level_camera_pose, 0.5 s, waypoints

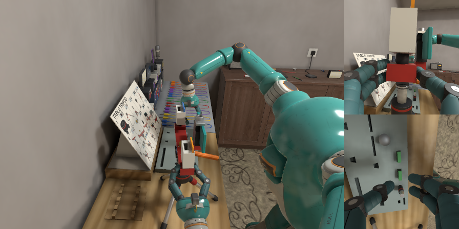R 106 576 1009, 14 99 -2, 99 -14 -7, 22, tips 0 -20 146, 12 19 146, -12 19 147. L 50 471 529, -11 -34 94, 99 0 11, 35, tips 0 27 145, 12 -26 146, -12 -25 146. Base. Camera 747, 1 47 88, 100 -1 0
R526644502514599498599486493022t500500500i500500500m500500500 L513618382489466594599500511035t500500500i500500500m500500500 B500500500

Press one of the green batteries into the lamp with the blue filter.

R529667509514599498599486492022 L512618383489467594599500512021t500465484i500527490m500529487
